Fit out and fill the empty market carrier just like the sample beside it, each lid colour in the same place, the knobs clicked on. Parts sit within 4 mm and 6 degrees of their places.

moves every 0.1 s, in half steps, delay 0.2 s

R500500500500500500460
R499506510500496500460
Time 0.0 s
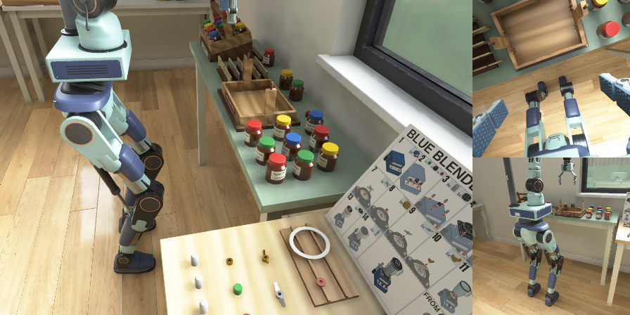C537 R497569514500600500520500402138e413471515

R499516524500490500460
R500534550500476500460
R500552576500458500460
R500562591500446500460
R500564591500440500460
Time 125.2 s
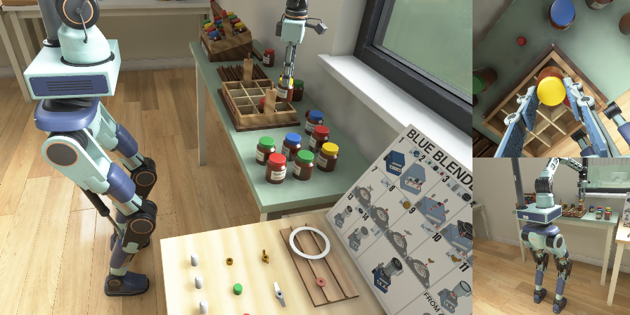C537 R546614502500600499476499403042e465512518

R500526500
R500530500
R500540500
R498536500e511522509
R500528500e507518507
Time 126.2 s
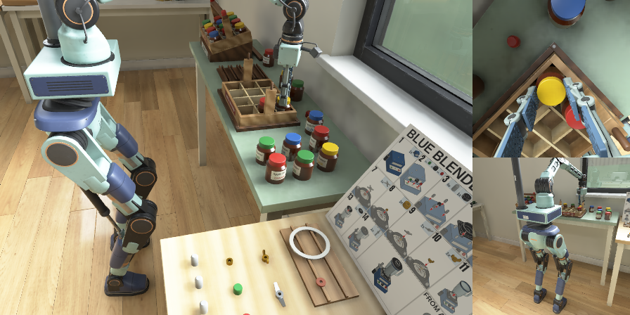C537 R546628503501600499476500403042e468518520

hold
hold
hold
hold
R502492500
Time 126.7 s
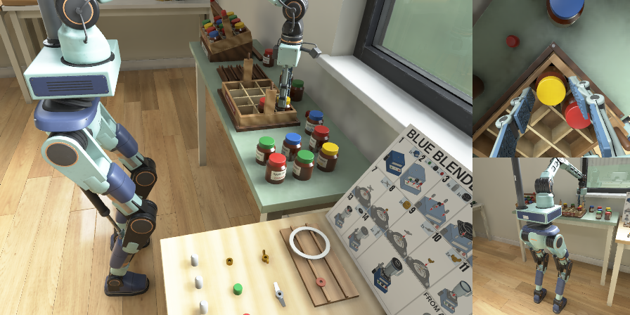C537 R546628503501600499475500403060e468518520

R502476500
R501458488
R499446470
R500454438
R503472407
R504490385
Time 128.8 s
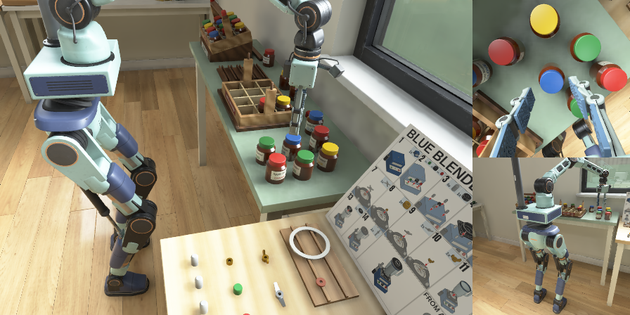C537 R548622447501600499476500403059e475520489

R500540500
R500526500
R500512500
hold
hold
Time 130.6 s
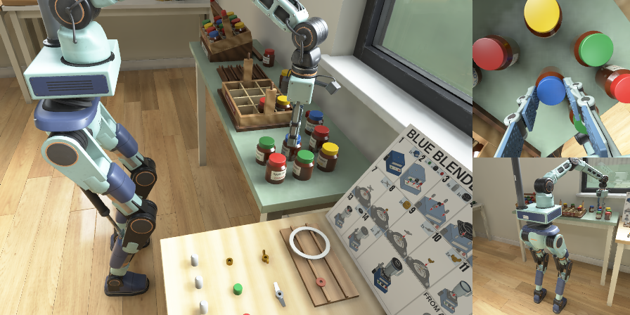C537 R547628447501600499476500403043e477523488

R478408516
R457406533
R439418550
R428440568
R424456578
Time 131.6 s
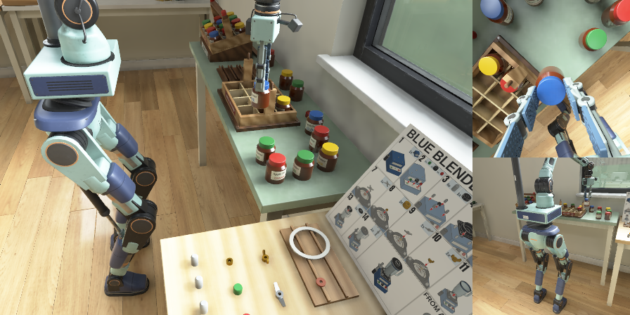C537 R521601479502600499476500403043e448490511

R479532570
R490534541500500502500
R496526517
R498514502
hold
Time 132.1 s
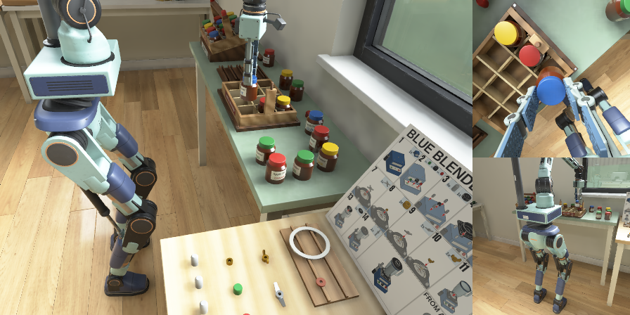C537 R516608494501600499476499403043e444490517

R500498500
hold
R500500500
R500514500
R502532500e515514509
R502540500500500498500e519518508
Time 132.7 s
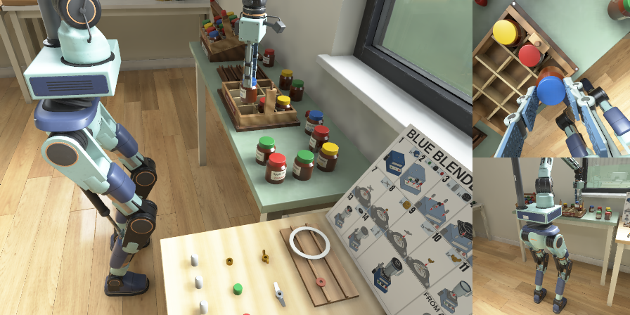C537 R516609494501600499476499403043e445491517

R500540500e519516506
R500532498e516514502
R500528498
R500532500
R500538502
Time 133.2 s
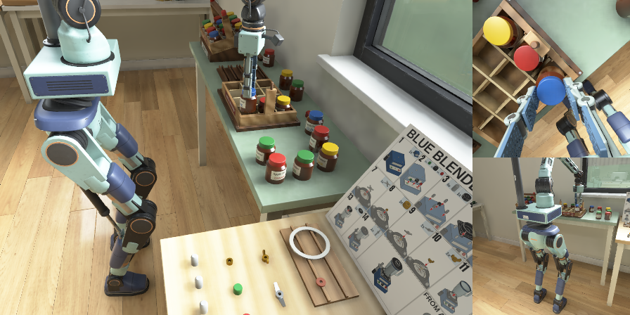C537 R516619494501600499476499403043e450495519

R500536500
R500526500
R500514498
hold
hold
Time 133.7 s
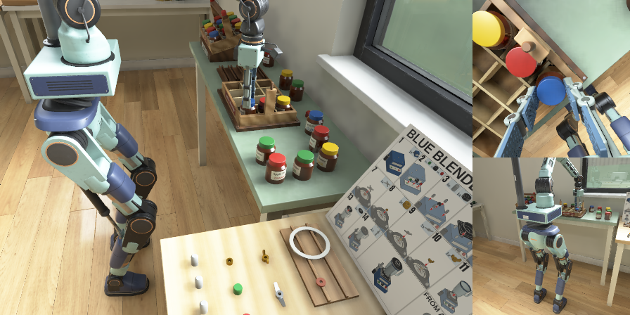C537 R516628494501600499476499403043e454499519

R500498500
hold
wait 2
R500500500500500500517
hold
hold
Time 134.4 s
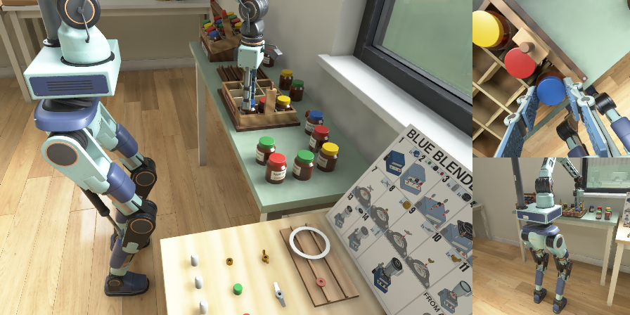C537 R516628494502600499476499403050e454499519

hold
R500494500
R500480500
R501460494
R506440475
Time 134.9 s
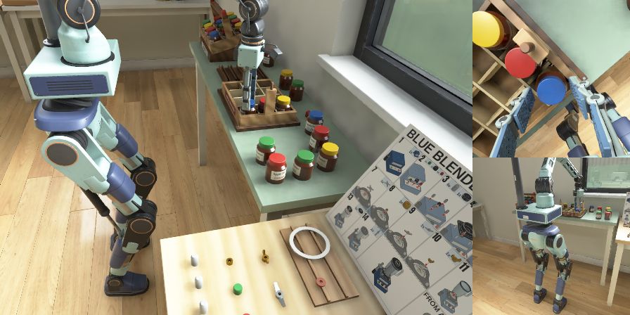C537 R516625494501600499476499403060e453498518

R511434449
R519450414
R525474389502500502500
R528494381e545524445
R528498377
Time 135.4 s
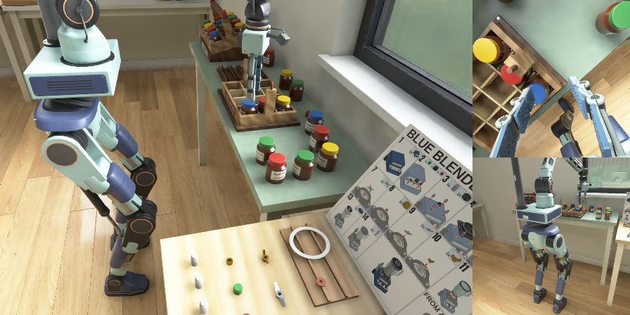C537 R520612477501600499476500403060e453494509

R528500377
R527504387
R522512403
R517520430498502500500
R510524461
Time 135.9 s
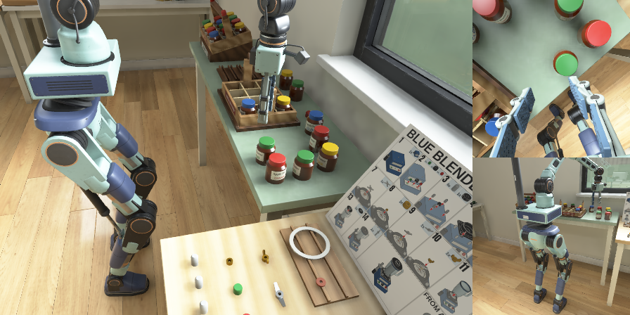C537 R527613446500600500476500403060e464503493

R505522485
R500512496
hold
hold
hold
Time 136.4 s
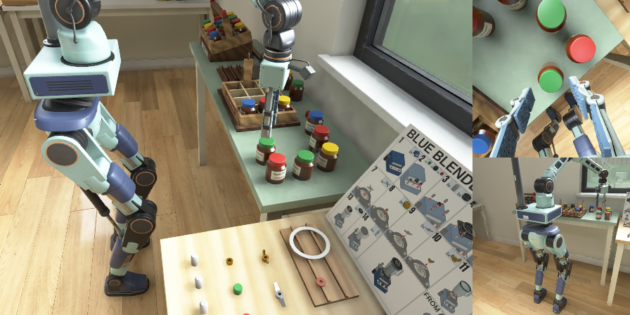C537 R528618441500600500475500403060e467506489

R500512502
R502528502
R502544500
R502548500
R498540500
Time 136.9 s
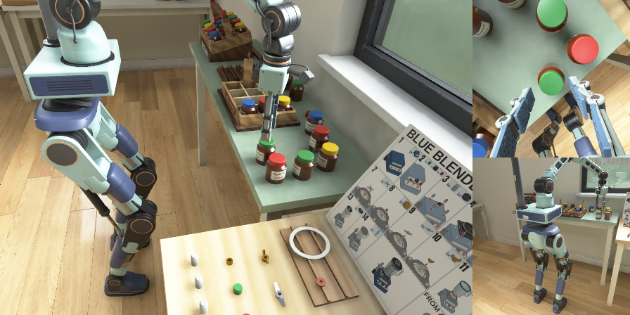C537 R529623441500600499475499403060e469509489

R500526500
R500512500e506508503
R500504500e502504504
Re500502502
hold
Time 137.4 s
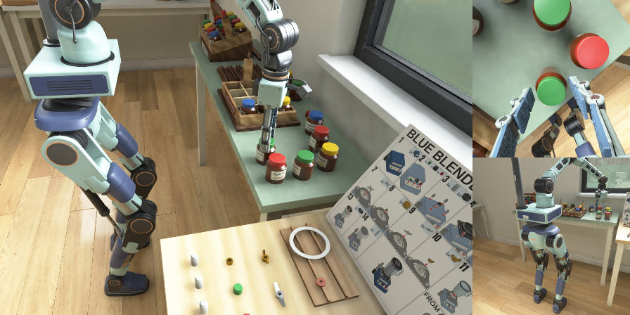C537 R529630441500600499475499403060e471512488

R500498500500498500470
hold
hold
hold
hold
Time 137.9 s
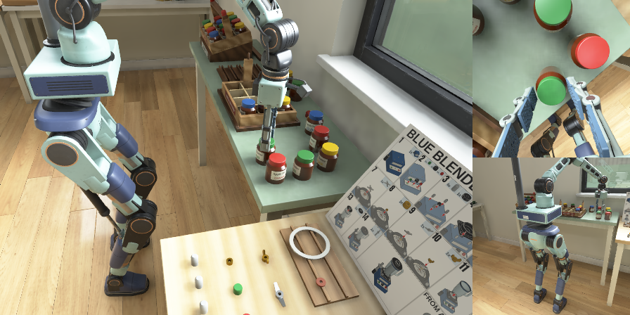C537 R529629441500600499476499403043e471512488

hold
R500498500
R500484500
R500464500500502500500
R499432506500504500500
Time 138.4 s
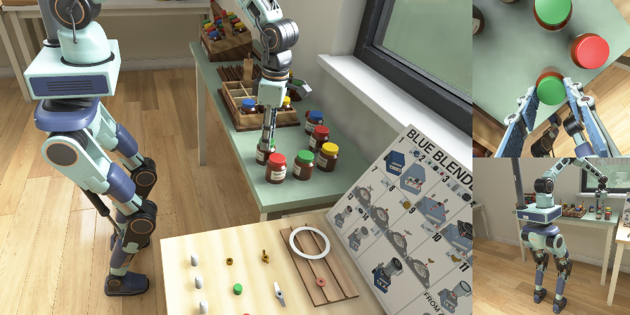C537 R529627441500600499476499403042e471512489

R497406514502504500500
R491396533500506500500
R485404552500508500500
R476430583500510502500e452452557
R470458602500510502500e452460565
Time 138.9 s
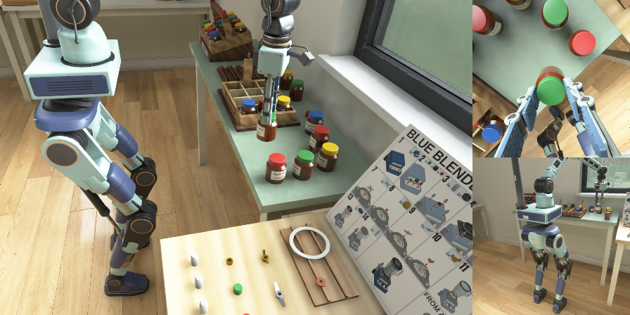C537 R527606447501600500471500404042e461499494

R467482614500510502500
R465494614502510502500
R465500614502510502500
R469500614500510502500
R480498619500510502500e461490554
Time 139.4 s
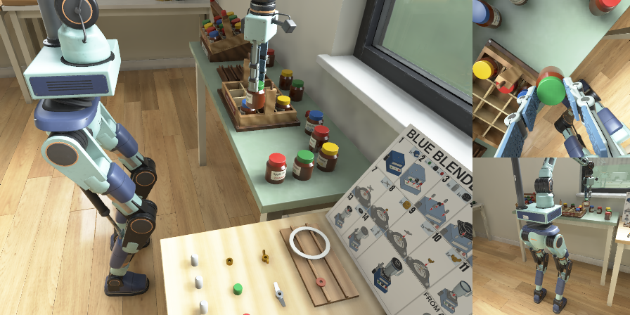C537 R517600480501600500461500408042e447489510

R496498617502510500500e475502553
R523500610502510500500e497518547
R546502598500508502500
R551518571500506502500
R545532544502504498500
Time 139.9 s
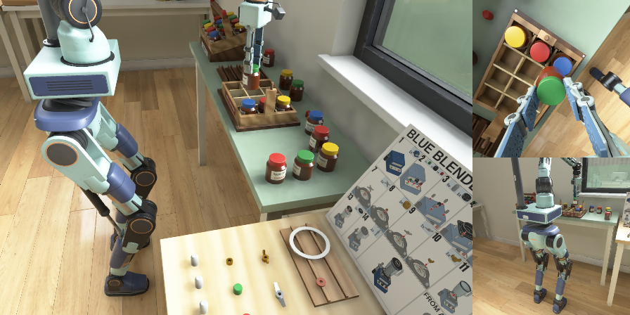C537 R522601509499600499453499412042e443492523

R526532519
R511526507502502498500
R502514502
hold
hold
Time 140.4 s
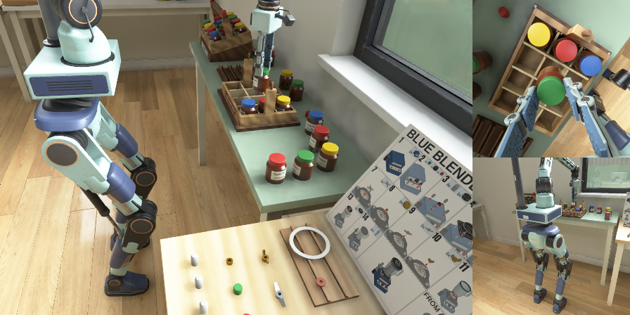C537 R527608513500600500452500412042e449498527

hold
hold
R500516500
R500532500
R500544500498500500500
R500542500
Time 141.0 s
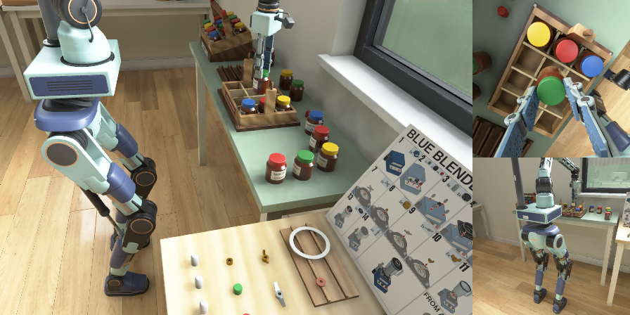C537 R527611513500600500452500412042e450500527

R500534500
R500528500
R500532500
R500538500
R500536500
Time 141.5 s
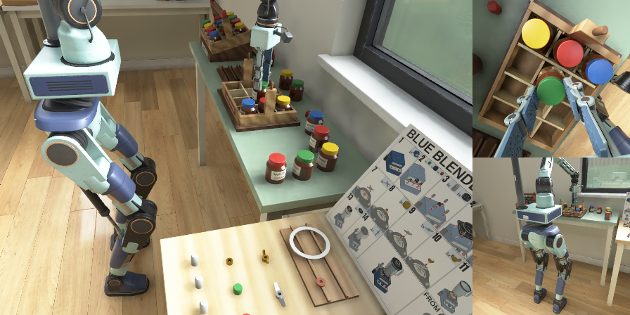C537 R527621513500600499452499412042e454504528

R500526500
R498514500
R500504500
hold
hold
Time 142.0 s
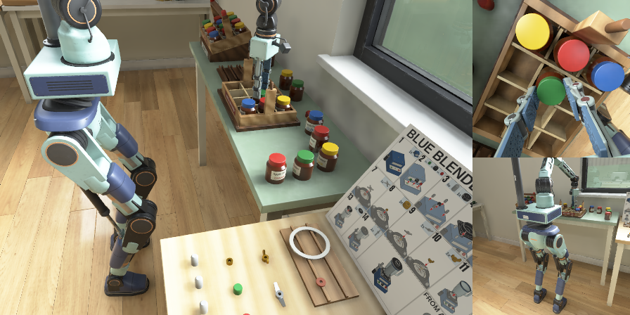C537 R527627513500600499452499412042e456507528

R500502500500500500518
Re499504506
hold
hold
R500498500
hold
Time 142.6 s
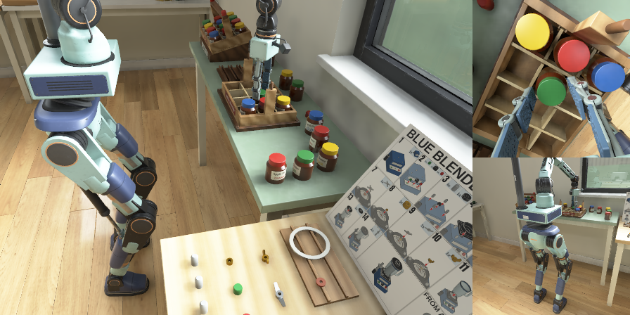C537 R527628513500600499452499412060e456507529

R500490500
R500472500
R491450489
R477428472
R462426444
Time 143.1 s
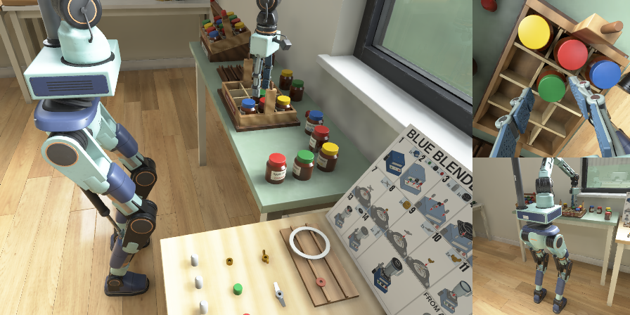C537 R526620511500600499452499412060e454504528

R453442414
R459466392e483462455
R478484380e507484453
R499494375e529502449
R517500372e543516445
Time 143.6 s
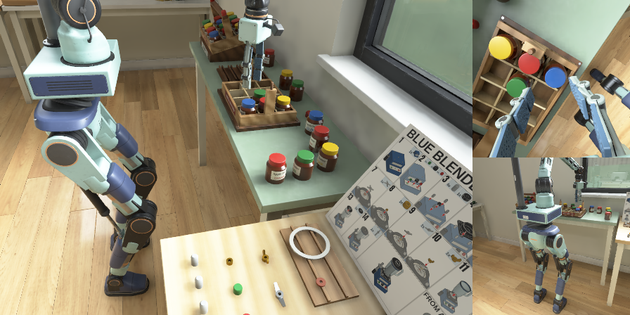C537 R517609489501600500452500412060e447492517

R530500376e550526443
R536500376e554532438
R538500380e550536437
R540500375e549542431
R538502378e547546427
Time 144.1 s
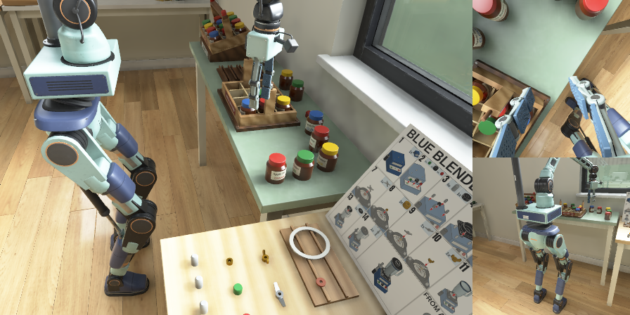C537 R525608455499600500452499412060e460499501

R536504378
R531516388
R525536411
R518544442
R509540473
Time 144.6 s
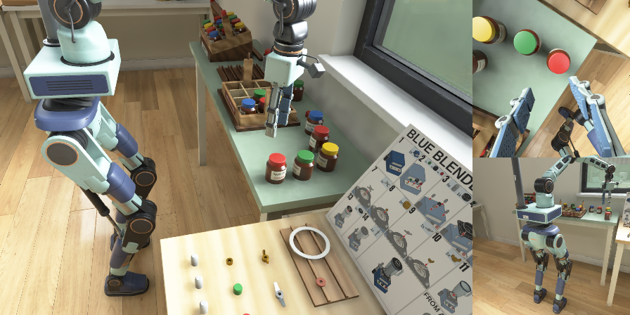C537 R534614423499600500452499412060e471513480

R503524494
hold
R500502500
hold
hold
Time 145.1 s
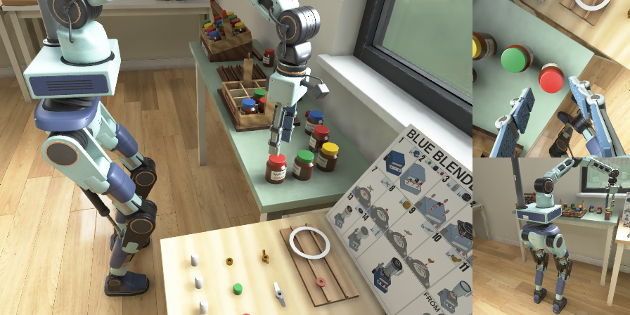C537 R535618421500600499452499412060e473517477

R500512502
R500528500
R498544500
R498548500
R500540500
R502526500
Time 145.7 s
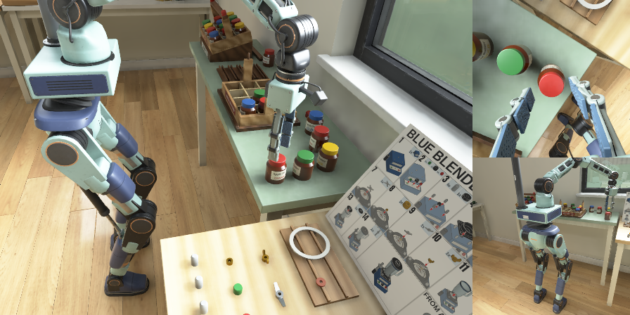C537 R534625421500600499452499412060e475521476

R502512500
hold
hold
hold
R500500500500500500470
